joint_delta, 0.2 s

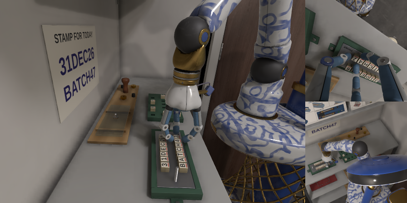R joints -34 21 -1 112 0 46 -57, 408 228 44, 1 0 -100, -1 100 0, 28, tips 0 -23 147, 19 11 147, -19 11 147. Torso joints 479. Base. Camera 492 611 307, -3 -91 -40, -100 0 5

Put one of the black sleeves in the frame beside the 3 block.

R500500500500500500500506t500498500i503502500m497502500 B500500500
